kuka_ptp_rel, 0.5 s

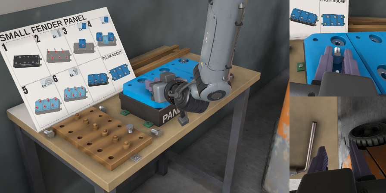R joints -13 30 -8 93 -62 -59 64, 289 -322 112, 0 0 -100, 17 -99 0, 40. L joints -31 20 -36 65 29 44 22, 199 191 85, 91 -34 -24, -35 -94 0, 20. Torso joints 728. Base. Camera -362 831 511, 60 -64 -48, -74 -68 -1

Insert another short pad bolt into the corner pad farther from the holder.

L: PTP_REL {A1 -4.04, A2 5.23, A3 -1.78, A4 27.82, A5 -12.00, A6 -39.39, A7 6.90}
L: GRIP(0.4)
